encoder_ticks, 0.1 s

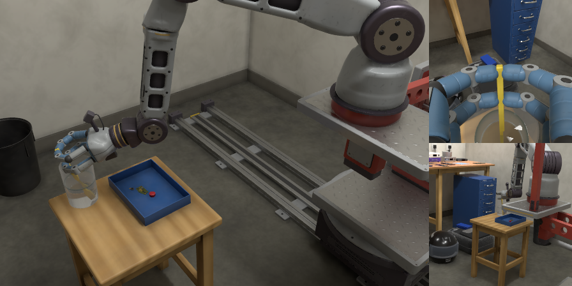R joints 39 70 101 -12 -63 92, 931 -429 610, 85 -44 -31, -46 -89 0, 2, tips 18 -9 130, 18 9 130, -18 9 130, -18 -9 130. Torso joints 262. Camera 1126 491 1255, -49 -66 -57, -80 59 0
2487,2842,3196,1910,1331,3092,2,18,-9,130,18,9,130,-18,9,130,-18,-9,130,262

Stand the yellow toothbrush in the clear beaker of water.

2487,2840,3200,1910,1330,3092,0,18,-4,127,18,0,124,-18,1,125,-18,0,125,262
